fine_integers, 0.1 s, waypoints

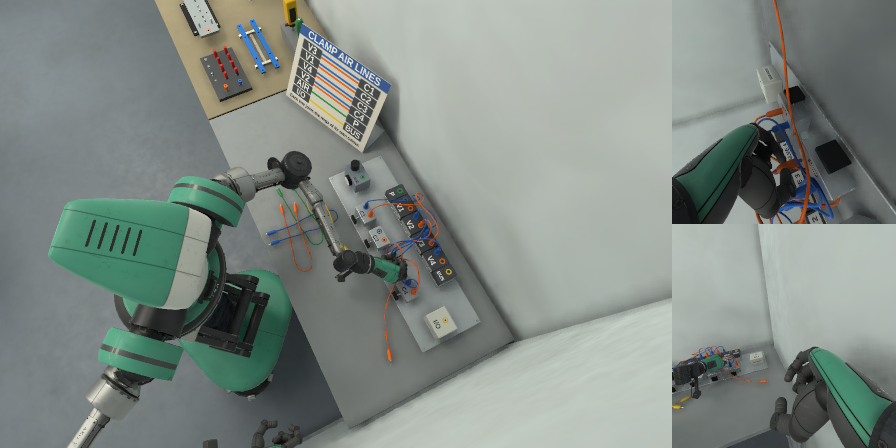R 415 -258 322, 7 70 -71, 98 9 19, 13, tips 17 27 107, 17 67 108, 6 43 74, -10 41 66, -22 39 60. L 618 276 71, 48 74 -48, -82 57 5, 2, tips 18 -34 107, 18 -56 109, 7 -46 62, -10 -44 56, -22 -42 50. Base. Camera 511 -168 1425, -9 35 -93, 96 26 0
41530,-25811,32151,-16507,-19579,-8716,1309,1694,2693,10690,1744,6664,10772,607,4340,7396,-1003,4051,6631,-2166,3925,5958,61764,27590,7121,-9647,18992,6380,214,1776,-3389,10665,1843,-5621,10861,666,-4585,6168,-1000,-4356,5579,-2237,-4164,5010,0,0,0

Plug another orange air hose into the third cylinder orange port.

41522,-25773,32115,-16505,-19665,-8729,1389,1705,2645,10697,1743,6679,10748,576,4389,7313,-1010,4049,6589,-2150,3905,5954,61714,27528,6203,-9640,18820,6302,0,1873,-4395,10094,2045,-4612,10251,668,-4570,6222,-1007,-4361,5585,-2205,-4159,5003,0,-7,-6
